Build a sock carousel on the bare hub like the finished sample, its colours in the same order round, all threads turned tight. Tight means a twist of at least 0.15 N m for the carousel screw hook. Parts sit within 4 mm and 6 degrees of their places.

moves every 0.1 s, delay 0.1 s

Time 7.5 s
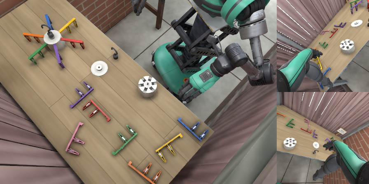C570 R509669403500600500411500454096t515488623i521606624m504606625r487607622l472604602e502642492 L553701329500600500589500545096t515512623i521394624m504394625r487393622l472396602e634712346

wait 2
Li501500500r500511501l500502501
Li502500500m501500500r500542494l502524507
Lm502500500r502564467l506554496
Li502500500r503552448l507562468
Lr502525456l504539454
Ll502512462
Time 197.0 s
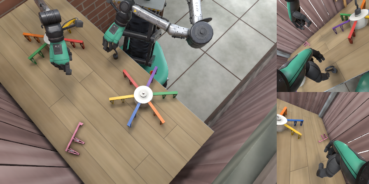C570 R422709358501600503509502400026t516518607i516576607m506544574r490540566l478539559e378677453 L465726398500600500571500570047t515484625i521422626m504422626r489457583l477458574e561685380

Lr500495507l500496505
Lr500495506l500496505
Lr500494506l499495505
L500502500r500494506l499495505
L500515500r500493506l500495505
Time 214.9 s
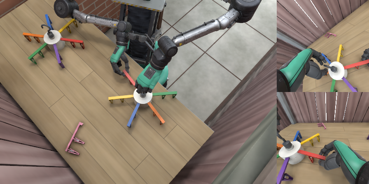C570 R480742366537578449419500441010t515534625i524560626m506557625r490541565l479539558e407713443 L503709335500600501561499579017t515469624i524437626m506437626r490460566l479461560e595654390

L499499501499443500500e466490480
L499499502500440499500
L500500502500439499500
L499503502500439499500e444501479
L499509502501439499500e443497484
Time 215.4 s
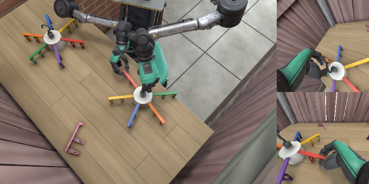C570 R480742366537578449419500441010t515534625i524560626m506557625r490541565l479539558e407712443 L503709335499600500465499594017t515469624i524437626m506437626r490460566l479461560e577650381

L498514503501441498500e443489490
L499510502501460498500e460487496
L499504501500483499500
hold
hold
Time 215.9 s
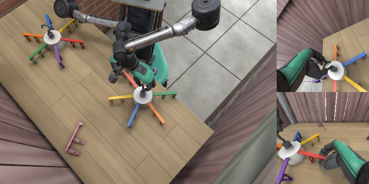C570 R480742366537578449419500441010t515534625i524560626m506557625r490541565l479539558e407712443 L502713336500600500409500541017t515469624i524437626m506437626r490460566l479461560e556647377

hold
hold
L500510501500502500500
L501519501500507500500
L502516500500526500500
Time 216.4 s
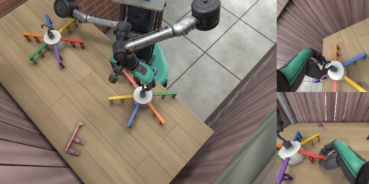C570 R480742366537578449419500441010t515534625i524560626m506557625r490541565l479539558e407712443 L502714336500600500409500541017t515469624i524437626m506437626r490460566l479461560e556647376

L502505498500547500500e534492506
L502499499500559500500e546488512
L501499499500561500500
L501499499500561500500
L500500498500561500500e548503521
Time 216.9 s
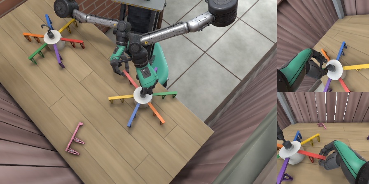C570 R480742366537578449419500441010t515534625i524560626m506557625r490541565l479539558e407712443 L503719335500600501464499593017t515470624i524437626m506437626r490460566l479461560e573646380

L500499498500558500500
L499499499500554501500i499501499e530501518
L499499499499548501500
L499499499499543501500
L499498499500539501500
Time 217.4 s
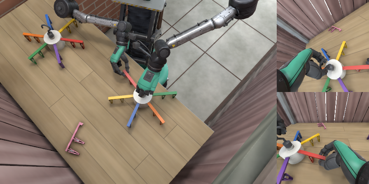C570 R480742366537578449419500441010t514534625i524560626m506557625r490541565l479539558e407713443 L503719335501600500558499581017t515469624i523437625m506437626r490460566l479461560e591647389

L499499499500537501500
L498499499500539501500e498525495
L499500500500541500500i501500500
L500500500501544500500
L498499501500550500500i501500501
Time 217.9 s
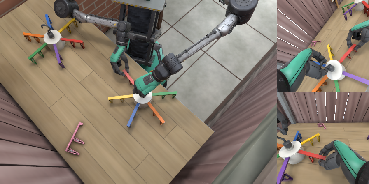C570 R480742366537578449419500441010t514534625i524560626m506557625r490541565l479539558e407712443 L502719334501600500597499525017t515469624i523438625m506437626r490460566l479461560e592656388

L498500501500556500500
L498500502500560500500
L498499502501547500500e455505483
L499499501501503500500i500499500
L502496499500462499500e535491514
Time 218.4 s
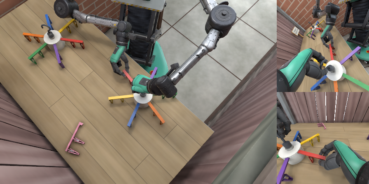C570 R480742366537578449419500441010t514534625i524560626m506557625r490541565l479539558e407712443 L501719335500600500579500438017t515469624i524438626m506437626r490460566l479461560e573662378

L505490500499443500500e549486521
L503483500499442500500e543479523
L501482500499447501500e534476522
L500485500499453501500e523476517
L500488500499456501500
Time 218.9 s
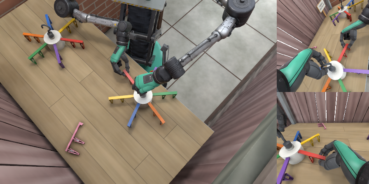C570 R481742366537578449419499441010t515534625i524560626m506557625r490541565l479539558e407712443 L502713334501600500599499516017t515469624i524437626m506437626r490460566l479461560e591654387

L500490501499457501500
L501494502500457501500e498481503
L501495501500456500500e491481498
L500497501500453500500e485485493
L500499501500450500500
